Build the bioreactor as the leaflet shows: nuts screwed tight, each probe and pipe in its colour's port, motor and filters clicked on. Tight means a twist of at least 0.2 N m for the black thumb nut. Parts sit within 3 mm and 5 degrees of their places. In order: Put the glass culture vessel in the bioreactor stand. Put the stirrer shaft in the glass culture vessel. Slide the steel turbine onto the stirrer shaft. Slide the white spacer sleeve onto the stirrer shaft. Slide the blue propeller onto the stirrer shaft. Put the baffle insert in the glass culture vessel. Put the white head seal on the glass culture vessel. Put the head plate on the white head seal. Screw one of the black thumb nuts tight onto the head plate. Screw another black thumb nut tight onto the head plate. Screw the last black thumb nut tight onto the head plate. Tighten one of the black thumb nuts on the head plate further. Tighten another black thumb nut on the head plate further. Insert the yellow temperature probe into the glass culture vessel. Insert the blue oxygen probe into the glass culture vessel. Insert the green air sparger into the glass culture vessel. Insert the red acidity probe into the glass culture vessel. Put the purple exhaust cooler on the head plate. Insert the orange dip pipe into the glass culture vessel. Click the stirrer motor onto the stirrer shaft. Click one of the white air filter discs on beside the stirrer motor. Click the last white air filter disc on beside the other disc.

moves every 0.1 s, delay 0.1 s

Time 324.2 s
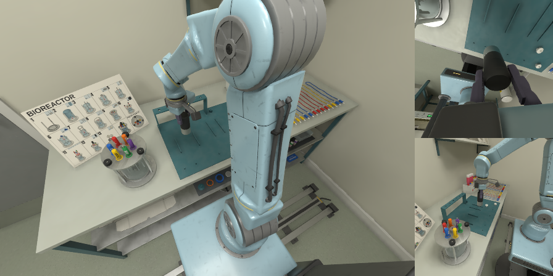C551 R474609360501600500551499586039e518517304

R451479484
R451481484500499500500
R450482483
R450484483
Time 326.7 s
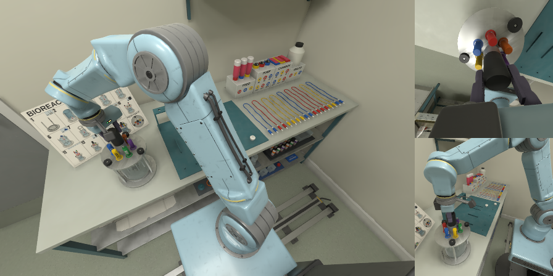C551 R416611340500600501549499587039e487529314

R500504500
hold
hold
R500504500
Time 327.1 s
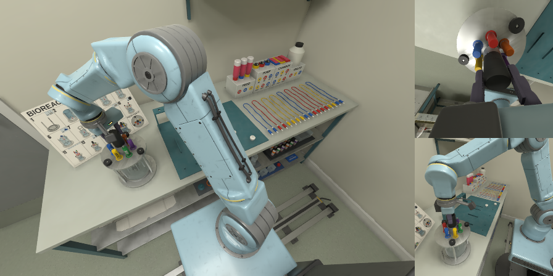C551 R416613340500600501549499587039e487530315

R500508500
R500509500
R500507500
R500508500
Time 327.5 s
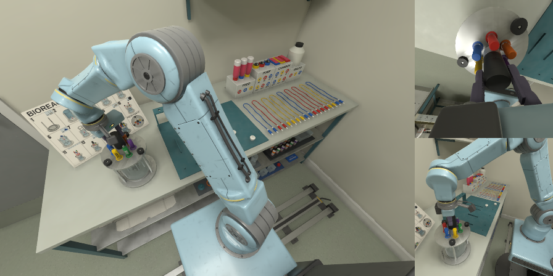C551 R416616340500600501549499587039e486530315

R500511500
R500514501
R500516501
hold
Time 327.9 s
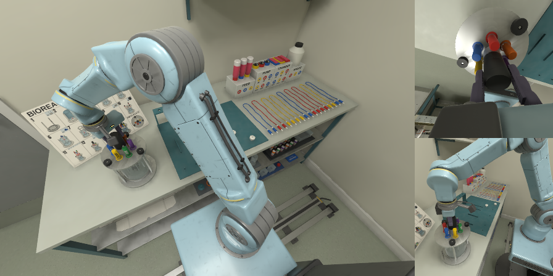C551 R415616340500600502549499587039e485530316

hold
R500511500
R500506500
R500505500
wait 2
R500502500
R500500500
R500498500500500500500
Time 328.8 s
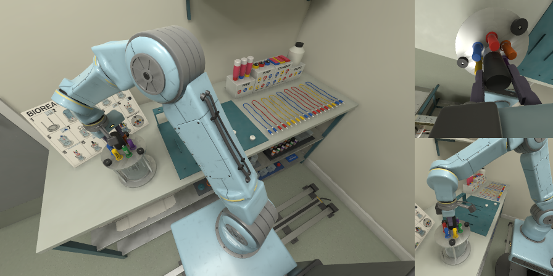C551 R416616340500600501549499587039e486530315

R500496500
hold
hold
R500497500
R500498500
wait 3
R500499500500500500510
R500499500500500500509
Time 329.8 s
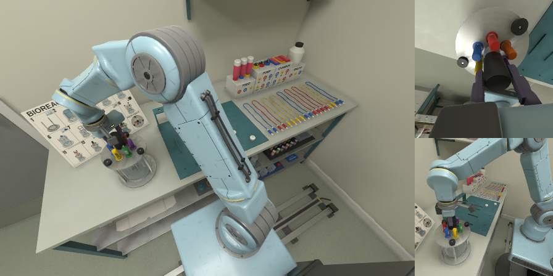C551 R416616340499600501549499587039e486530315

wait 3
R500501499
hold
R499501499
hold
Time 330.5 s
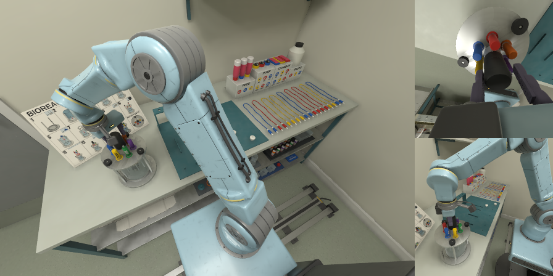C551 R415616340499600501549499587048e486530315

R500500499
hold
hold
hold
R500486500
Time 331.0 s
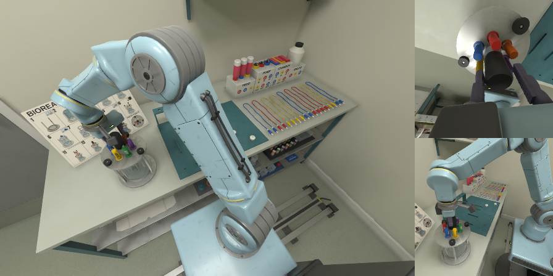C551 R415616339499600501549499587048e486530315

R503472501500500500471
R515468507501501500500
R529475514
R541491519500502500500
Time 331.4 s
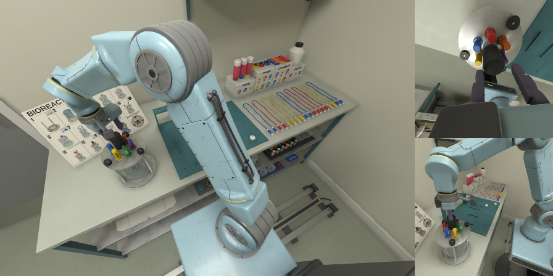C551 R418607340499600502550499587040e490527313

R546507521499503500500
R548517523499503499500
R548520523500502499500
R547521522500502500500
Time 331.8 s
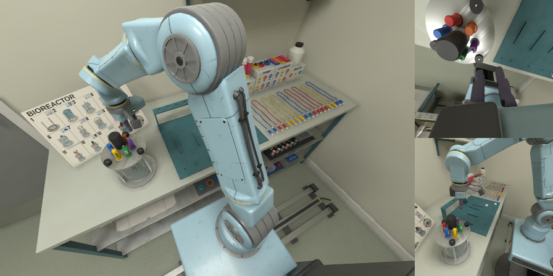C551 R437607350500600501553499585019e501522311

R547522521500503500500
R545523521500503500500
R545524521500502500500
R545525521500502500500
